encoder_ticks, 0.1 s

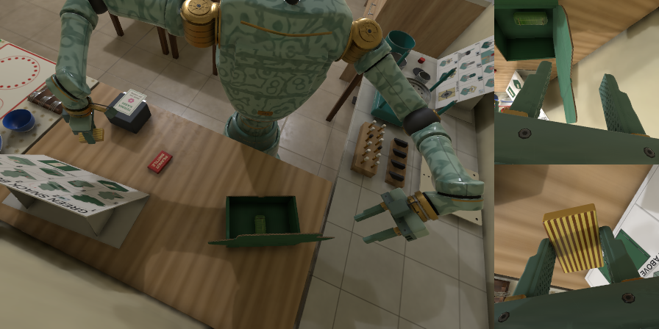R joints 90 106 -94 111 103 -89 110, 315 -591 889, 5 -17 -98, 97 23 0, 45. L joints 76 43 -46 77 126 -94 -40, 624 216 1019, 24 -66 -71, 96 3 29, 50. Torso joints 278. Base. Camera 746 -153 1587, -45 10 -89, -1 99 12
3075,3254,973,3308,3221,1037,3303,45,2914,2533,1521,2926,3477,974,1589,50,278,0,0,2048

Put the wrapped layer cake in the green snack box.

3051,3210,997,3388,3212,1017,3359,43,2913,2533,1521,2926,3476,974,1588,50,278,0,0,2048
